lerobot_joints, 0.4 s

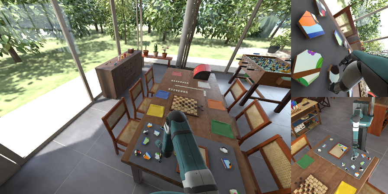R joints -12 70 113 -49 -40, 543 96 794, 33 -33 -89, 72 69 2, 43, tips 15 7 124, 15 86 126, 6 43 75. Torso joints 778. Base. Camera 27 182 1744, 79 9 -61, 11 -99 0
{"j1.pos": -12.4, "j2.pos": 70.4, "j3.pos": 112.7, "j4.pos": -48.8, "j5.pos": -40.3, "grip.pos": 45, "thumb_x.pos": 14.8, "thumb_y.pos": 7.1, "thumb_z.pos": 124.3, "index_x.pos": 15.0, "index_y.pos": 86.4, "index_z.pos": 125.6, "middle_x.pos": 6.3, "middle_y.pos": 43.5, "middle_z.pos": 74.5, "t1.pos": 778.4, "forward.pos": 0.0, "left.pos": 0.0, "turn_left.pos": 0.0}

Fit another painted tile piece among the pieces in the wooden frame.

{"j1.pos": -12.4, "j2.pos": 71.7, "j3.pos": 111.7, "j4.pos": -49.2, "j5.pos": -40.4, "grip.pos": 35, "thumb_x.pos": 14.8, "thumb_y.pos": 13.9, "thumb_z.pos": 124.3, "index_x.pos": 15.1, "index_y.pos": 79.9, "index_z.pos": 125.6, "middle_x.pos": 6.3, "middle_y.pos": 43.5, "middle_z.pos": 74.9, "t1.pos": 778.5, "forward.pos": 0.0, "left.pos": 0.0, "turn_left.pos": 0.0}
